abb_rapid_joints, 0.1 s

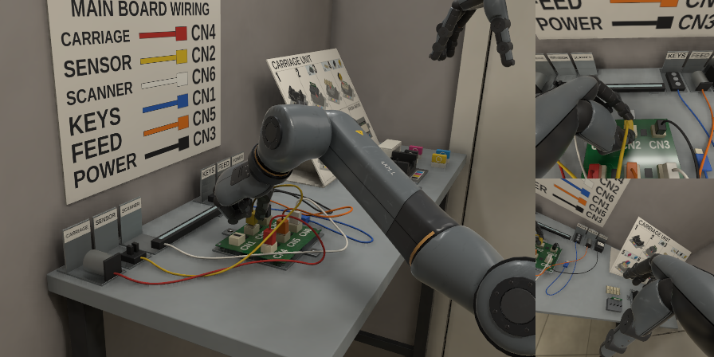R joints 92 51 -61 123 71 -98 89, 504 11 310, 0 0 -100, 100 0 0, 96, tips 17 -13 122, 29 106 124, 6 107 125, -18 107 121. L joints 24 25 -3 91 22 -72 62, 690 307 50, 24 -49 -84, -77 -62 14, 2, tips 15 -33 123, 25 -59 124, 6 -44 64, -13 -42 57. Torso joints 607. Base. Camera 49 827 378, 72 -62 -31, -65 -76 3
T_ROB_R: MoveAbsJ [92.2,50.9,-60.6,123.0,71.0,-97.8,88.8], vmax, fine, tool0;
T_ROB_R: g_MoveTo 96.0;
T_ROB_R: Set_thumb [16.8,-12.7,121.9];
T_ROB_R: Set_index [29.1,105.9,123.5];
T_ROB_R: Set_middle [5.6,107.0,124.6];
T_ROB_R: Set_ring [-18.0,106.8,121.1];
T_ROB_L: MoveAbsJ [24.2,25.3,-2.8,90.7,21.9,-71.8,62.3], vmax, fine, tool0;
T_ROB_L: g_MoveTo 1.6;
T_ROB_L: Set_thumb [15.4,-33.3,122.9];
T_ROB_L: Set_index [24.5,-58.5,124.4];
T_ROB_L: Set_middle [5.6,-44.2,64.0];
T_ROB_L: Set_ring [-13.5,-41.9,57.2];
Set_torso [607.5];
Set_base [0.0,0.0,0.0];

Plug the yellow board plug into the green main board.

T_ROB_R: MoveAbsJ [92.2,50.5,-60.8,122.5,70.9,-97.7,88.6], vmax, fine, tool0;
T_ROB_L: MoveAbsJ [24.5,25.1,-3.5,89.0,21.7,-71.3,61.9], vmax, fine, tool0;
T_ROB_L: g_MoveTo 0.0;
T_ROB_L: Set_thumb [21.5,-62.5,110.7];
T_ROB_L: Set_index [22.6,-30.8,109.9];
T_ROB_L: Set_middle [5.6,-44.2,63.9];
T_ROB_L: Set_ring [-13.3,-41.7,57.8];
